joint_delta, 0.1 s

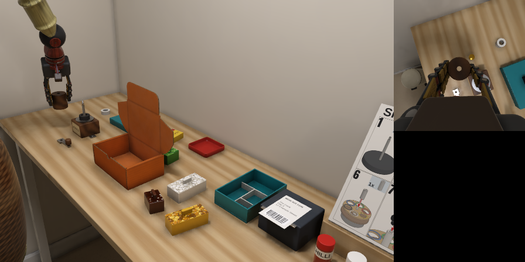R joints -15 17 42 89 51 19 -86, 615 237 142, 24 33 -91, 81 -59 0, 55. Torso joints 363. Base. Camera -283 -847 625, 80 43 -43, 48 -88 2

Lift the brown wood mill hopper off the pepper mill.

R485518577431578490406491 B500500500
